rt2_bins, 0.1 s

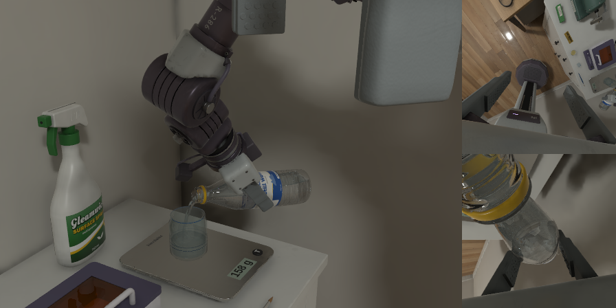R 250 -629 104, -55 -35 -76, 13 -93 34, 59. L 446 -5 483, 0 0 -100, 0 -100 0, 104. Camera 522 165 508, -25 -90 -37, -96 27 0

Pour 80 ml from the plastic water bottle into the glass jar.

0 128 128 128 128 128 128 130 128 128 128 128 128 128 0
